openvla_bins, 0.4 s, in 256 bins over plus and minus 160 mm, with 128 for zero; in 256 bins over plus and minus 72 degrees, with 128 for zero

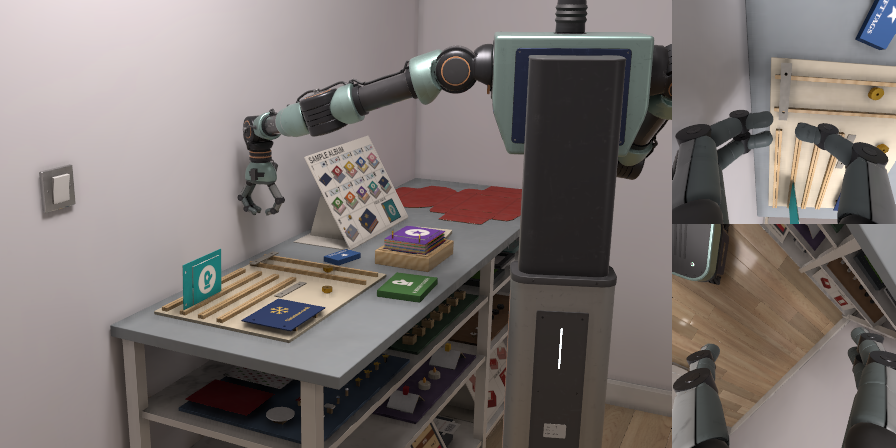R 705 -58 2505, -1 93 36, -26 -35 90, 126, tips 0 -81 142, 12 79 144, -12 80 144. L -200 -26 2351, 1 96 26, 89 12 -44, 21, tips 0 20 130, 12 -19 131, -12 -19 131. Base. Camera 741, 0 -96 -26

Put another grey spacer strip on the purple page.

128 156 135 128 128 128 255 128 128 128 128 128 128 128 128 128 128 157 136 128 128 128 43 128 128 128 128 128 128 128 128 128 128 128 128
